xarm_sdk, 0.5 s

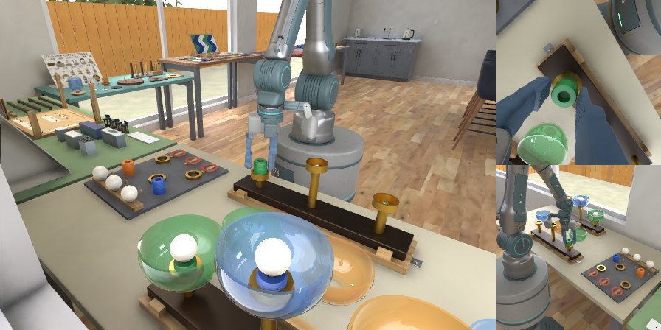R 328 169 114, 1 1 -100, -87 49 0, 46. Base. Camera 737 805 484, -43 -79 -44, -88 47 1
arm.set_servo_cartesian([328.0, 168.8, 113.8, -179.9, 0.4, -119.5])
arm.set_gripper_position(436)
base.move(0.0, 0.0, 0.0)

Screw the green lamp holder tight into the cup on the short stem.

arm.set_servo_cartesian([328.9, 147.4, 113.5, -179.8, -0.2, -59.0])
